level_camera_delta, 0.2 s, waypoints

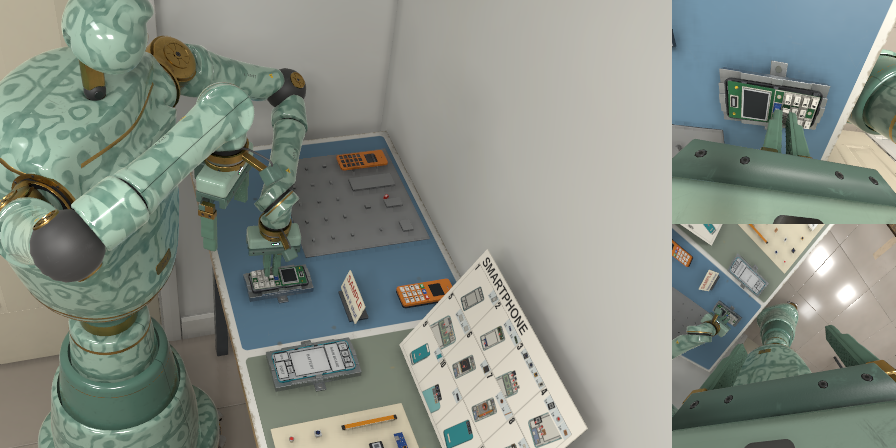R -105 955 998, -1 100 0, -31 0 -95, 110. L -43 1422 1327, -4 100 0, -98 -4 -21, 7. Base. Camera 1465, 5 69 72, 100 -7 0

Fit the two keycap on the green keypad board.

R500500500 L500500501500500500505 B500500500
